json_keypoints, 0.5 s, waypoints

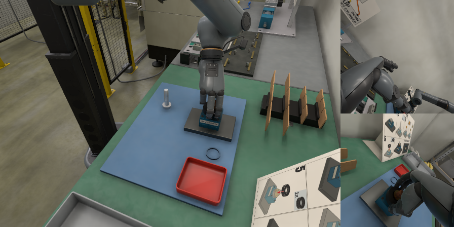R 514 -374 951, 0 1 -100, -3 -100 -1, 49, tips 16 14 124, 27 80 124, 6 80 125, -13 42 57. L 424 215 1154, 4 -99 17, -100 -4 0, 96, tips 17 13 122, 29 -106 124, 6 -107 125, -18 -107 121. Base. Camera 446 -858 1379, -9 72 -69, 99 10 -3
{"right": {"points": [513.7, -375.0, 1071.4, 514.6, -340.0, 951.6, 512.7, -408.7, 951.2], "thumb": [16.5, 14.5, 123.7], "index": [26.5, 79.7, 124.4], "middle": [5.6, 79.7, 124.7], "ring": [-13.5, 42.0, 57.1]}, "left": {"points": [419.4, 333.0, 1134.1, 366.0, 212.5, 1154.0, 481.9, 217.0, 1154.1], "thumb": [16.8, 12.6, 122.0], "index": [29.1, -105.9, 123.5], "middle": [5.6, -106.9, 124.6], "ring": [-18.0, -107.0, 121.0]}, "base": [0.0, 0.0, 0.000]}

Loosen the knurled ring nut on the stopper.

{"right": {"points": [512.7, -375.3, 1071.5, 492.1, -358.7, 951.5, 535.0, -391.2, 951.6], "thumb": [19.6, 45.6, 116.4], "index": [25.6, 63.6, 121.7], "middle": [5.6, 65.5, 121.2], "ring": [-13.2, 41.3, 57.8]}, "left": {"points": [419.0, 332.4, 1134.6, 365.6, 211.8, 1154.3, 481.5, 216.3, 1154.4]}, "base": [0.1, 0.0, 0.000]}
